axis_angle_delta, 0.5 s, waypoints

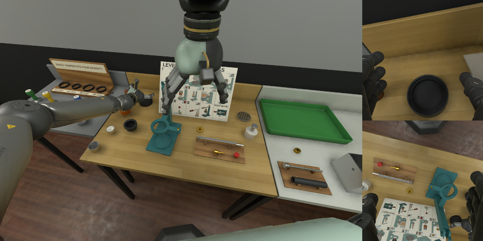R 404 -78 410, 0 0 -100, 0 100 0, 126, tips 0 -75 145, 23 74 147, 0 74 147, -23 74 147. L 884 133 104, 89 -23 -40, -35 -91 -24, 107, tips 0 63 145, 23 -61 147, 0 -61 147, -23 -61 147. Base. Camera 135 -10 642, 66 -8 -74, -13 -99 0

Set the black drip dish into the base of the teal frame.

right position: 0.0 0.0 0.0
left position: 0.9 -0.2 -3.5; rotation: -0.51 0.50 0.70 0.2; gripper: 10.8; thumb: 0.0 0.0 0.0; index: 0.0 0.0 0.0; middle: 0.0 0.0 0.0; ring: 0.0 0.0 0.0
base: 0.0 0.0 0.0
